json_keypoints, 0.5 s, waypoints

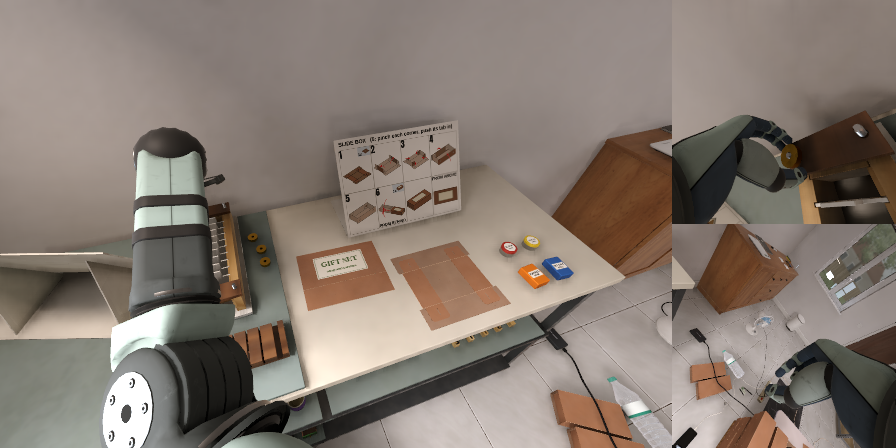R 688 -418 214, 9 -5 -99, 89 -44 10, 6, tips 13 26 105, 13 52 106, 5 37 62, -8 34 55. L 295 790 113, 0 -1 -100, -5 -100 1, 35, tips 13 -16 104, 20 -63 105, 5 -63 106, -8 -34 55. Base. Head 42 45. Camera 115 57 683, 52 48 -71, 68 -74 0
{"right": {"points": [678.1, -411.7, 333.8, 676.9, -411.9, 213.1, 700.1, -423.4, 215.7], "thumb": [12.6, 25.8, 104.8], "index": [12.8, 52.3, 105.5], "middle": [5.1, 36.6, 62.4], "ring": [-8.4, 33.8, 55.2]}, "left": {"points": [295.0, 790.9, 233.3, 293.4, 763.0, 113.4, 296.0, 817.5, 113.1], "thumb": [12.5, -15.8, 104.2], "index": [19.7, -62.9, 105.2], "middle": [5.2, -63.1, 105.6], "ring": [-8.2, -33.6, 54.9]}, "base": [0.0, 0.0, 0.000], "head": [0.741, 0.783]}

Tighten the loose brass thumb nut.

{"right": {"points": [678.3, -411.5, 333.9, 676.6, -411.7, 213.2, 700.1, -423.5, 215.8], "thumb": [13.3, 25.9, 104.2], "index": [13.0, 53.0, 104.8], "middle": [4.7, 36.9, 61.7], "ring": [-8.4, 33.8, 54.6]}, "left": {"points": [295.0, 790.5, 233.1, 295.2, 762.9, 113.2, 294.5, 817.5, 113.1], "thumb": [12.1, -15.3, 105.0], "index": [20.1, -63.6, 105.2], "middle": [5.2, -63.0, 105.7], "ring": [-8.2, -33.6, 55.1]}, "base": [-0.2, 0.0, 0.001], "head": [0.739, 0.784]}
